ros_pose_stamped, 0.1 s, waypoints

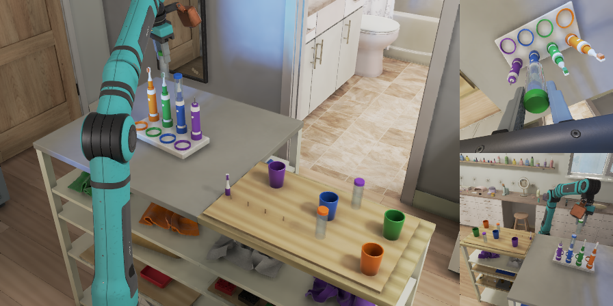R 700 272 1201, 12 -5 -99, 34 94 0, 29. Base. Camera -548 -732 1856, 72 43 -55, 51 -86 -1
pose: {position: {x: 0.6998, y: 0.2722, z: 1.2015}, orientation: {x: 0.170, y: 0.983, z: -0.013, w: 0.063}}
gripper: {position: 0.0295}
base: {forward: 0.0000, left: 0.0000, turn_left: 0.000}

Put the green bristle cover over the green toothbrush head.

pose: {position: {x: 0.7419, y: 0.3135, z: 1.2098}, orientation: {x: 0.170, y: 0.983, z: -0.011, w: 0.063}}
gripper: {position: 0.0265}
base: {forward: 0.0004, left: 0.0005, turn_left: 0.000}
